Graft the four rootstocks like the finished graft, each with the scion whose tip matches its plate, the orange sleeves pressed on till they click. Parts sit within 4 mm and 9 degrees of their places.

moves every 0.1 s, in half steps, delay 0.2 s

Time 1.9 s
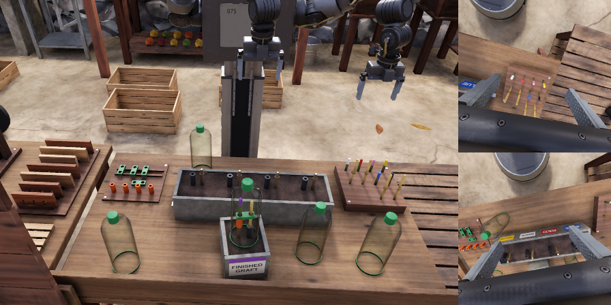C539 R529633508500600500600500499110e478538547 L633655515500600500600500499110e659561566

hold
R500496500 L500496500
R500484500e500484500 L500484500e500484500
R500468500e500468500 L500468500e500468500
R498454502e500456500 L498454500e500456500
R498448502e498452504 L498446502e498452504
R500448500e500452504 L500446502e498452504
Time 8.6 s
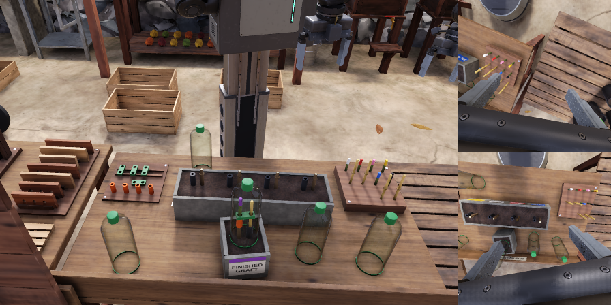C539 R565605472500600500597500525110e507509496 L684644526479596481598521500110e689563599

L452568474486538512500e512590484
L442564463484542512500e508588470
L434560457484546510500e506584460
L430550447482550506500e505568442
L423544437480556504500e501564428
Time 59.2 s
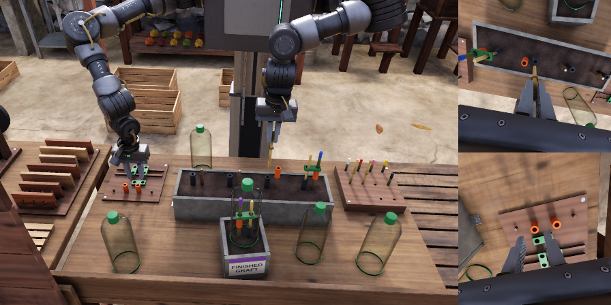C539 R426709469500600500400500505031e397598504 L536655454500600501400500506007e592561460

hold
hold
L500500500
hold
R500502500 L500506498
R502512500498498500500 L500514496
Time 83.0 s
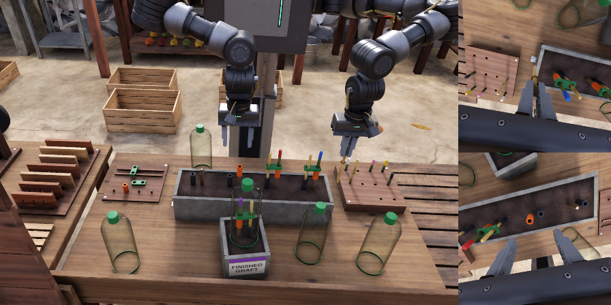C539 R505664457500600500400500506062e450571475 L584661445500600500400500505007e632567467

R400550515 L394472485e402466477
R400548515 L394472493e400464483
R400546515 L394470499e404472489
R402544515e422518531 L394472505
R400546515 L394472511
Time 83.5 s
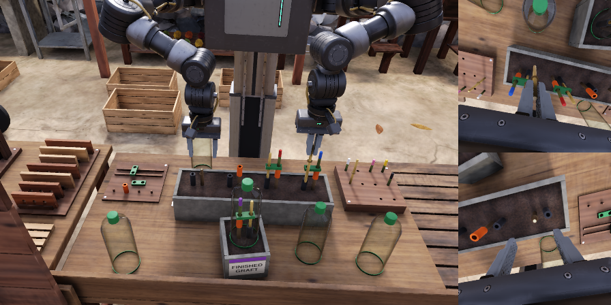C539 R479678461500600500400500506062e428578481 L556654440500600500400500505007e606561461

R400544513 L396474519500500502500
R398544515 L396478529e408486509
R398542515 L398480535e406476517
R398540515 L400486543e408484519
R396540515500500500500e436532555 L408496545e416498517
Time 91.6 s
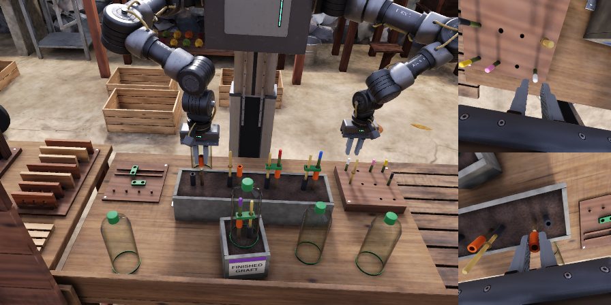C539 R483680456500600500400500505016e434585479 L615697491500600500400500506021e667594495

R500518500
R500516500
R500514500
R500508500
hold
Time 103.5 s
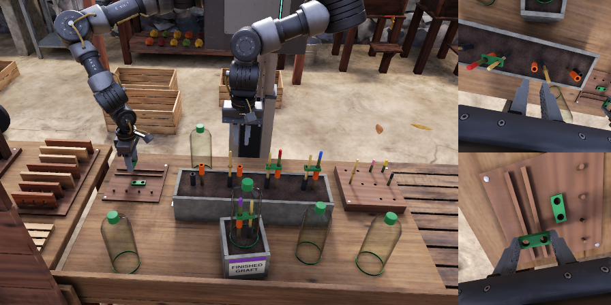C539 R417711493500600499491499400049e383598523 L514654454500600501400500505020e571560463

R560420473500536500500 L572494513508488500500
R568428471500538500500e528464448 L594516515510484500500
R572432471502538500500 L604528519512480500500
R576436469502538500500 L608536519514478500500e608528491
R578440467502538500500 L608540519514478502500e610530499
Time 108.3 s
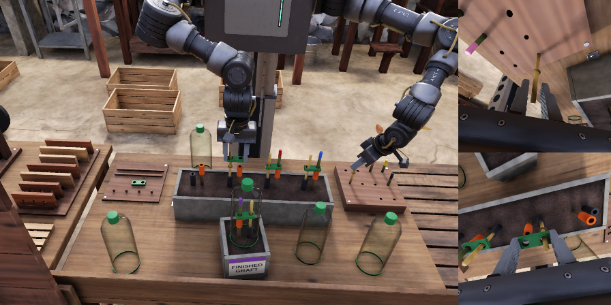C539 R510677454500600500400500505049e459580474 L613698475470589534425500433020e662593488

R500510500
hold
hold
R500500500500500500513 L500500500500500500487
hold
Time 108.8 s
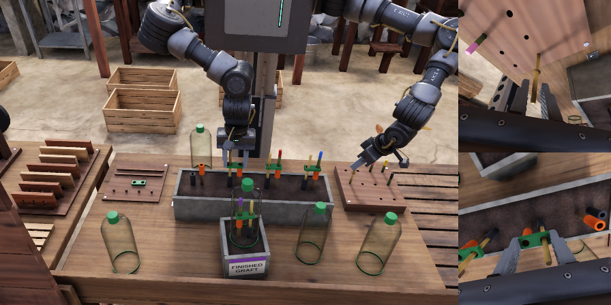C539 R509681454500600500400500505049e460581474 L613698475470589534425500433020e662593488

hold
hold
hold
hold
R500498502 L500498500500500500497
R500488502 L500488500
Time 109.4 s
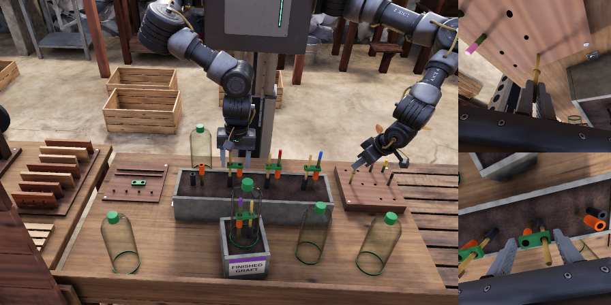C539 R509681454500600500400500505062e460581474 L613698475470589534425500433007e662593488

R500472500 L500472500
R500450500 L500450502
R498432500 L498432502
R498424502 L494420502
R498420500 L484418504
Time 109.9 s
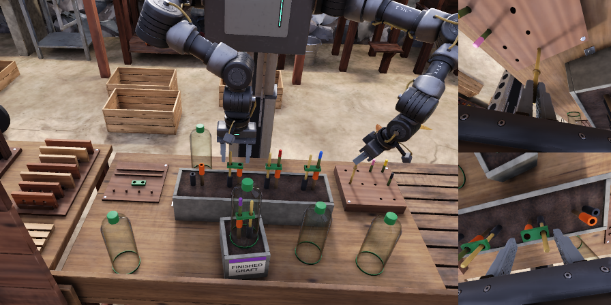C539 R510671454500600500400500505062e459574474 L613688475470589534426500433007e665588491

R496422498 L462426506502498500500e502464500
R488426492498498500500 L438438505502496500500e490470486
R474444482496496500500 L414452505500496500500e476480472
R456464470496496500500 L396458505500496502500e464486462
R434488457494496500500 L388466503502494502500
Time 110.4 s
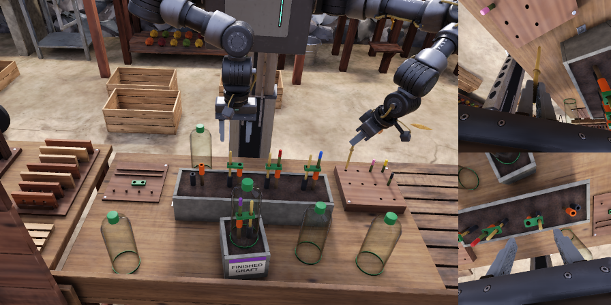C539 R507652453500600498400500503062e454561476 L601670476469589533427500432007e664579490

R414504445490494500500 L384470499502494500500
R407516439488492500500 L386472495500494500500
R403522439488490500500 L386470493500494502500
R403524439488492500500e440510515 L388470491500494502500e424490449
R403522439488492500500 L388470489500494500500e412486449
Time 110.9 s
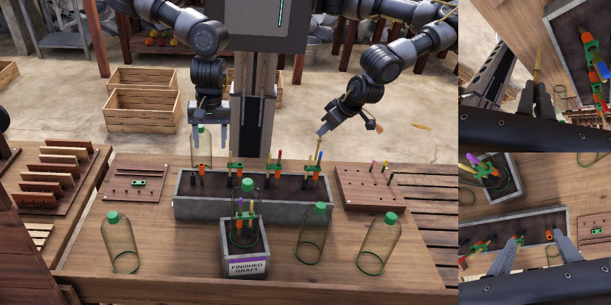C539 R486653439501599490400500497062e440561479 L571662475467589531431500428007e648578476

R405520439488492500500 L388470487500494500500e410486453
R403520441488492500500 L388470485500494502500e408488461
R403518441488492500500 L390470483500494502500
R403516441488492498500 L390470483500494500500
R403512441488492498500 L390468479500494500500
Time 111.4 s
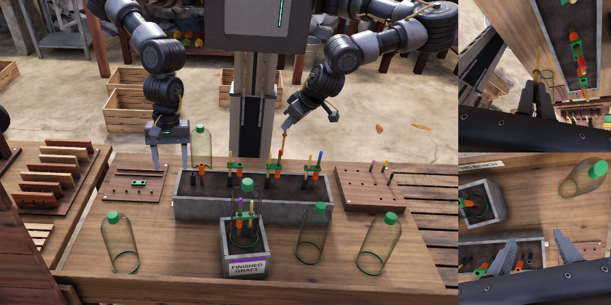C539 R461659422502598480401500490062e427565483 L542655471465589530435500424007e625574464

R402512443488492498500 L390468477500494500500
R406512443488492498500 L392468475500494502500
R414514445488492500500 L392470475500494502500e402478493
R430518455490494500500e492538500 L394472471498494500500e396478499
R450522466492496500500 L392476471498494500500e392484505
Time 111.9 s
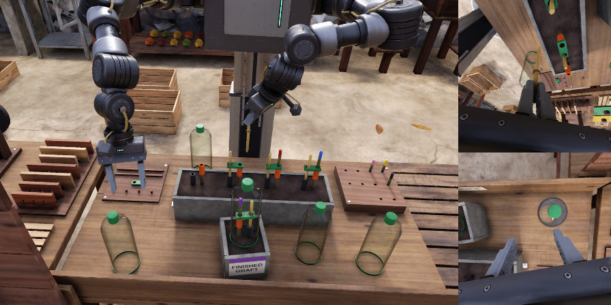C539 R436662407506595471402501482062e421572485 L513646465464589528439500421007e598570459

R472524480494498498500 L390484471500494502500e392494511
R490518488496498500500 L394496471500494502500
R500512496 L408514475
L424532483498496500500
L446546490498494500500
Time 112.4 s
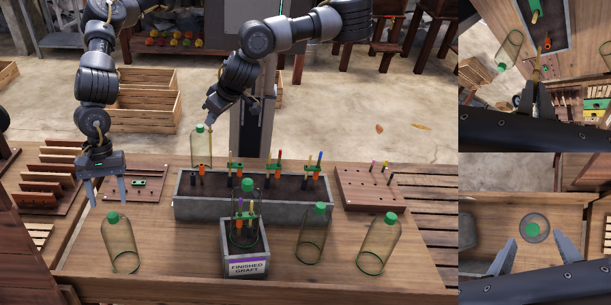C539 R428667402507594467402500479062e422579484 L485644458462589527442500418007e570569462

L466550498
L484542500
L494528502500498502500
L500514500
hold
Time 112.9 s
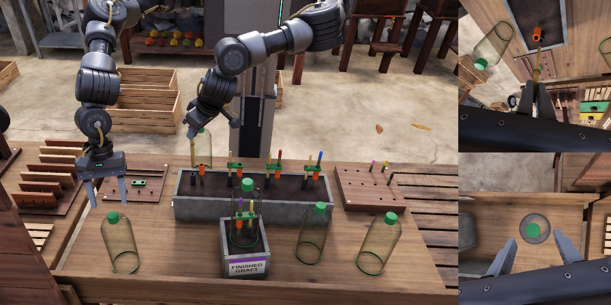C539 R428667402507594467402500479062e422579484 L476654456462589525445500417007e559577465

hold
hold
R500500502500500500482 L496510502500500498500
R500502500 L492520504498500496500
R502510496 L492526504
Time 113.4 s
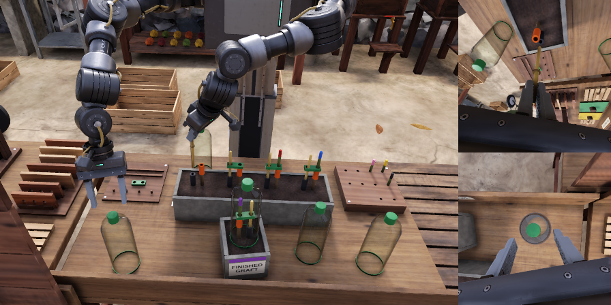C539 R429667402507594467402500479062e421579484 L476656456461589525445500416007e559578465

R504522492498498500500 L494528502
R506536486 L498528500
R506542482 L500528500
R504536486 L500534500
R502524492 L500542500
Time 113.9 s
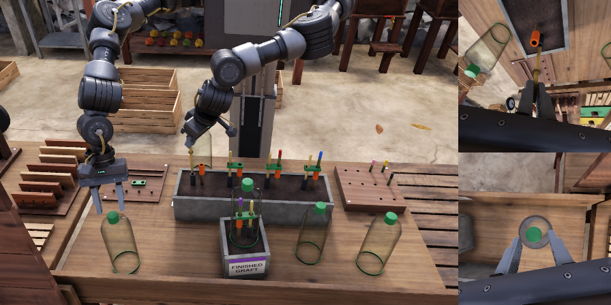C539 R429674399508594466402500479044e426585482 L475663457463589525445500416007e556582466

R500510496 L500542502
R500504500 L500538502
L500530502
L500520500
L502510500
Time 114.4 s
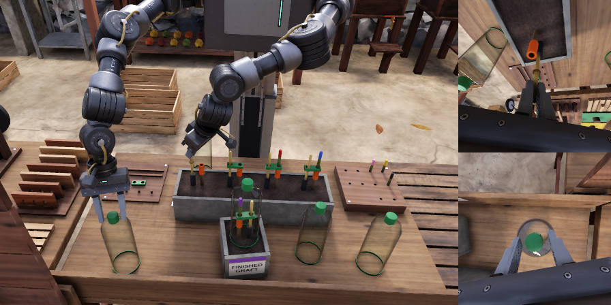C539 R430678398507594466402500479044e429589481 L474673457463589525445500416007e554589467

hold
L500500500
hold
L500500500
L500500500500500500514
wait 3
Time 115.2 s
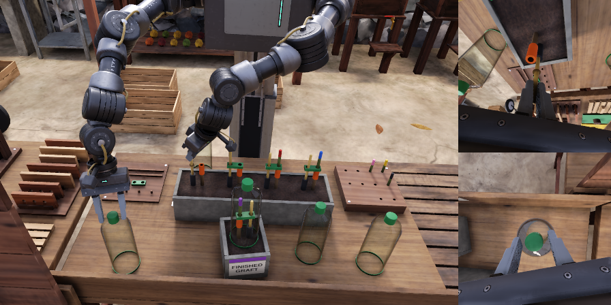C539 R430678398507594466402500479044e429589481 L475674457463589525445500416007e554590467

hold
hold
R500492500 L500492500
R500482500 L500482500
R500460502500502500500 L502462500
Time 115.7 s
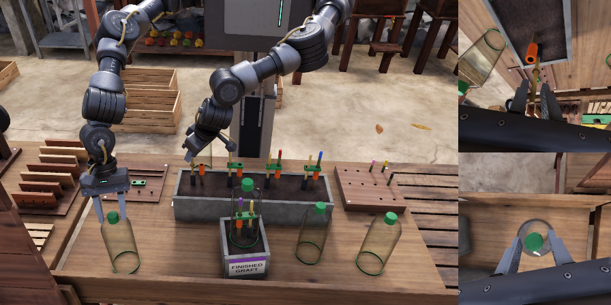C539 R430677398507594466402500479044e429588481 L475674457463589525445500416021e554590467

R502434502 L502440502
R502418506502508500500 L506424502e516442490
R504416512504516500500 L514416504498502498500
R508428524504522500500 L534418504498506496500
R510450540504526500500 L560428507498508494500
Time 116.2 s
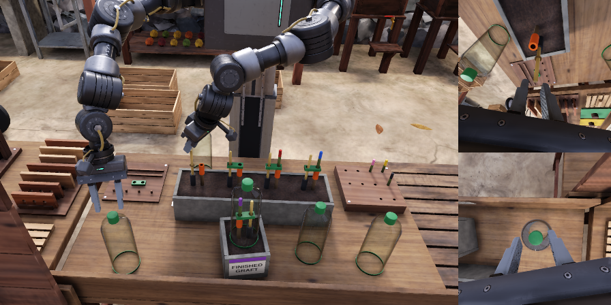C539 R430663399506594467401500483044e425576482 L475660457463590524445500416021e558578465

R512470556506532500500 L584436505496510494500
R513490570508536500500 L600448507494512492500
R513504578508536500500 L608458509494514492500
R509512582508538498500 L612462511494516492500e588450495
R505518582508538498500 L614466511494516490500e588450501
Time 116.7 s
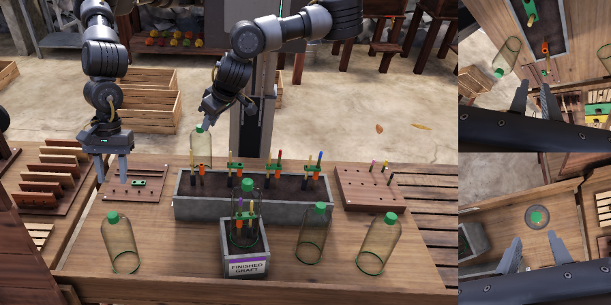C539 R432654412497596471401500511044e415568488 L494643459470593523438499421021e577564461

R503522582508538498500 L616470511494514490500e586456505
R501522582508538498500 L614470509494514492500e586460509
R501522584508540496500e472504520 L616472507492514492500e588458515
R497520582506540496500 L616474509492514492500
R493518582506538496500 L616474509492516492500
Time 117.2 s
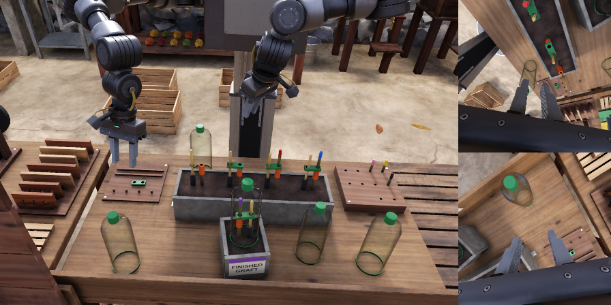C539 R433659434490597479410500544044e406570494 L524635461479596520429499430021e600552463

R491516584506538496500 L614474509494516492500
R489514582506538494500e474494526 L612472509492514492500
R487512580506538494500e474486528 L614472509492514492500
R485508582506540494500e468494534 L616474509492514492500
R483506582506538494500e464504538 L614474509492514492500e580464553
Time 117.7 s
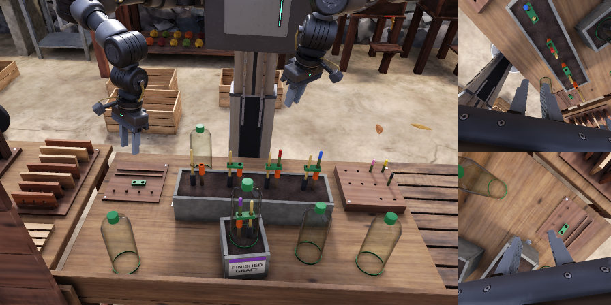C539 R431663455488598488431501572044e398569502 L554627464488598514420499440021e623544471

R479506582506538494500e462506544 L614474509492514494500e579460563
R475502580504538494500e460504548 L612474509492514494500e579468565
R473498580504540494500 L614476507490514494500e575470571
R473496578502538494500 L610480507490514494500e571480569
R471494576502538494500 L604486507492514494500e567498563
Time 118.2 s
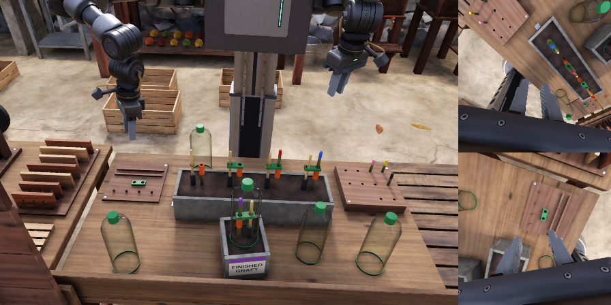C539 R425664476490599495460500592044e387570514 L584621466495600508413499450021e645536487

R467490574502538492500 L590496507492512494500e560512551
R463488570502538492500 L570510505494508496500e546520536
R459490568502538492500 L546518502496506496500
R459494562502536494500 L522520500
R462500554502532496500 L508514498498502498500
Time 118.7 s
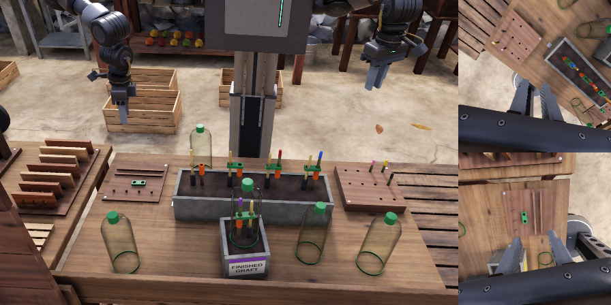C539 R417662496496600499495501600044e376572535 L607620468498600501409499459021e659539500

R470508540500524496500 L500508498
R480514526500518496500
R490514512500512498500 L500500500
R498510502500506500500
R500506498
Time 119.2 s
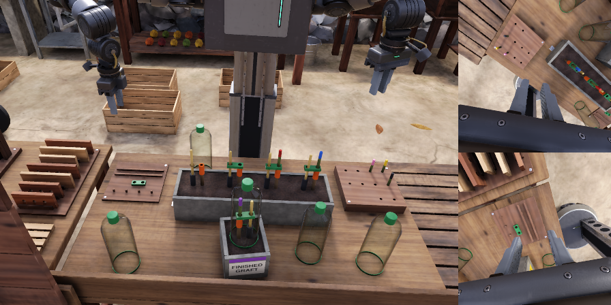C539 R409663507500600500518500598044e371576550 L609622468500600500408500461021e660540499

hold
hold
hold
hold
B493500500
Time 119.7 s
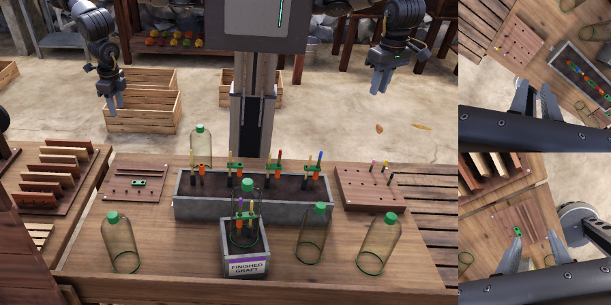C539 R409664507500600500520500598044e371577550 L609622468500600500408500461021e660540499

B481500500
B468500500
B458500501
B449500501
B443500501
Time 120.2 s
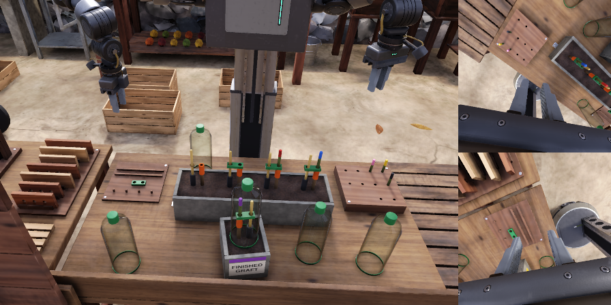C539 R410665518500600500520500598044e373577562 L610623479500600500408500461021e661540512

B439500500
B437500500
B441500500
B446500500
B454500500
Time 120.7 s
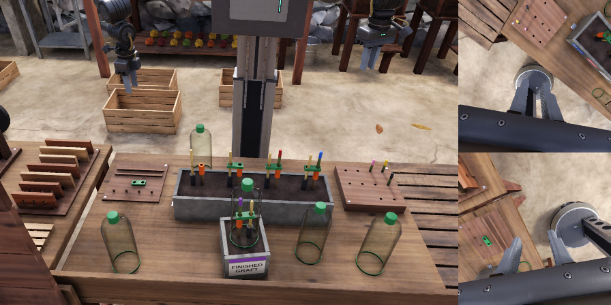C539 R414664552500600500520500598044e377577595 L614622513500600500408500461021e665540545

B463500501
B476500501
B489500500
hold
hold
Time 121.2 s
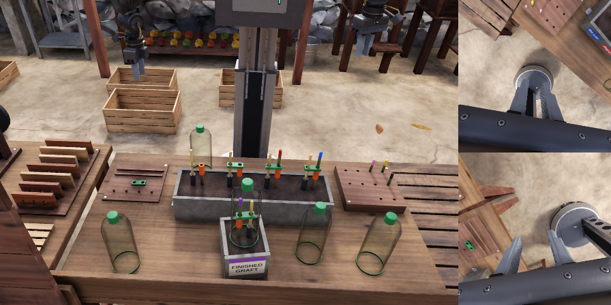C539 R416664569500600499520501598044e379577611 L616622531500600499408499461021e668540562

hold
hold
hold
hold
hold
